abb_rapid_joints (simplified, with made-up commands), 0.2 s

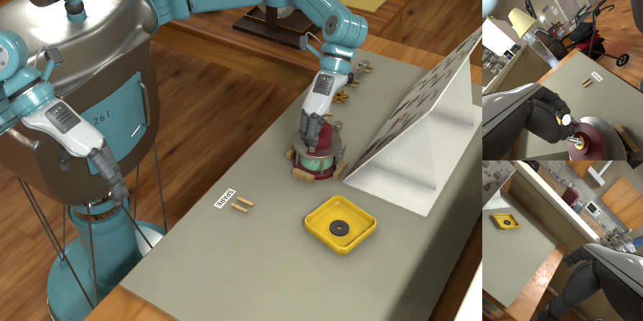R joints 141 69 -82 118 -85 98 -130, 433 -305 316, 0 0 -100, 100 0 0, 96, tips 15 -12 123, 21 106 124, 4 106 125. L joints 111 39 -93 77 123 -68 -48, 577 155 135, 0 1 -100, -14 99 1, 22, tips 15 -29 124, 24 -65 126, 6 -66 125. Torso joints 221. Base. Camera 993 -702 944, -42 60 -68, 83 55 -3
T_ROB_R: MoveAbsJ [141.1,69.1,-82.4,118.4,-84.5,98.2,-130.2], v10, fine, tool0;
T_ROB_R: g_MoveTo 96.0;
T_ROB_R: Set_thumb [15.1,-12.0,123.1];
T_ROB_R: Set_index [21.2,105.6,124.3];
T_ROB_R: Set_middle [4.1,106.3,125.3];
T_ROB_L: MoveAbsJ [111.1,39.1,-93.2,77.5,122.7,-68.1,-47.7], v10, fine, tool0;
T_ROB_L: g_MoveTo 21.5;
T_ROB_L: Set_thumb [15.0,-28.6,124.4];
T_ROB_L: Set_index [24.3,-64.8,125.8];
T_ROB_L: Set_middle [6.3,-65.6,125.5];
Set_torso [221.4];
Set_base [0.0,0.0,0.0];

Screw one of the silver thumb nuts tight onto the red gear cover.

T_ROB_R: MoveAbsJ [141.0,69.1,-82.5,118.5,-84.7,98.1,-130.2], v10, fine, tool0;
T_ROB_R: Set_thumb [15.0,-12.0,123.1];
T_ROB_L: MoveAbsJ [118.7,44.5,-102.7,92.4,109.7,-52.5,-13.3], v300, fine, tool0;
T_ROB_L: g_MoveTo 22.7;
T_ROB_L: Set_thumb [15.4,-28.5,124.5];
T_ROB_L: Set_index [24.3,-65.0,125.8];
T_ROB_L: Set_middle [6.3,-65.9,125.5];
Set_base [-0.1,0.1,0.0];
